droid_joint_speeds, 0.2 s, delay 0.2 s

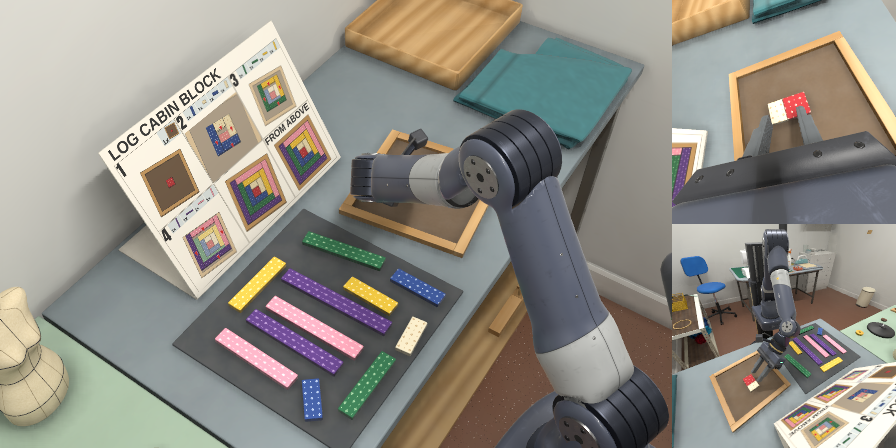R joints 12 45 83 -61 49 -72, 568 -260 50, 16 -71 -69, -98 -20 -2, 37. Torso joints 398. Base. Camera 9 586 1083, 43 -49 -75, -76 -64 -2

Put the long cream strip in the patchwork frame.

[-0.31, -0.36, 0.50, 0.17, 0.11, 0.31, 0.66, 0.000, 0.000, 0.000, 0.00]
